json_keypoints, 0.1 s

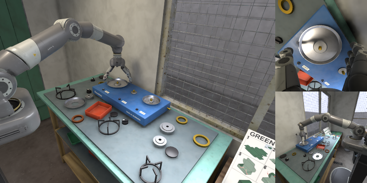R 752 278 992, 1 0 -100, 81 -59 1, 152, tips 0 -103 170, 30 99 173, 0 99 173, -30 99 173. Base. Camera 125 -688 1515, 57 66 -48, 77 -63 5
{"arm": {"points": [751.2, 278.2, 1112.4, 682.6, 328.7, 991.7, 822.3, 227.9, 993.1], "thumb": [0.0, -103.1, 170.1], "index": [30.3, 98.8, 173.4], "middle": [0.0, 99.1, 173.0], "ring": [-30.3, 98.6, 173.4]}, "base": [0.0, 0.0, 0.000]}

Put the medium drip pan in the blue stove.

{"arm": {"points": [751.3, 278.4, 1120.1, 682.4, 328.8, 999.5, 822.1, 228.0, 1000.7], "thumb": [0.0, -102.2, 170.5], "index": [30.3, 99.3, 173.2], "ring": [-30.3, 99.2, 172.8]}, "base": [-0.2, 0.0, 0.000]}
